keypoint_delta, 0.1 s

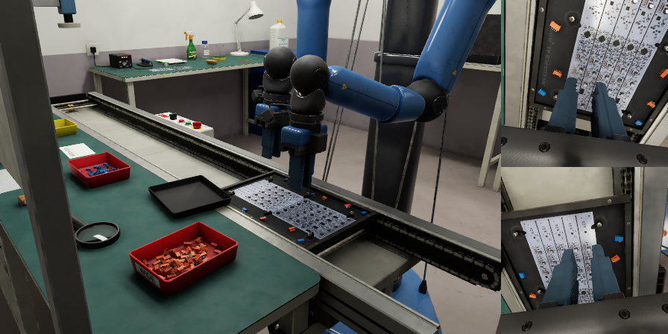R 53 347 980, -8 99 -7, 73 11 67, 20. L 105 347 789, -4 100 -4, 70 5 71, 20. Base. Camera 1215, 0 37 93, 100 0 0

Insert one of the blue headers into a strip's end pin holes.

R494503487498501506505500498 L510503500493500512492501513 B500500500
